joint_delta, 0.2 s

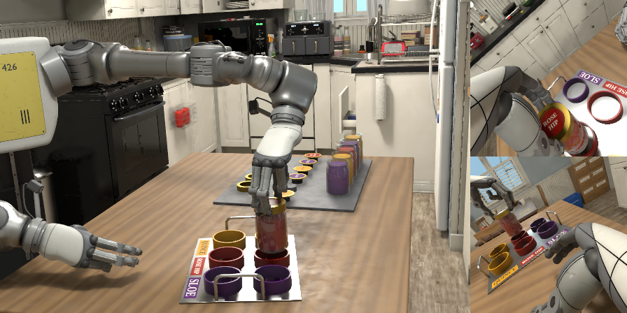R joints 44 33 -68 100 16 -21 113, 624 99 44, -12 88 -47, 99 13 0, 76, tips 11 5 134, 25 97 135, 7 97 135, -11 43 71. L joints 74 53 -62 57 111 -64 -44, 801 335 132, 0 -1 -100, -54 84 0, 52, tips 13 -16 134, 26 -85 136, 8 -84 135, -11 -46 60. Torso joints 748. Base. Camera 1614 -246 484, -82 51 -25, 54 84 -6

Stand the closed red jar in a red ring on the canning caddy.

R500500500500500500500499t499500500i500500500m500500500r500500500 L489494505494502503492485t501461489i498520496m500518495r500501501 B500500500
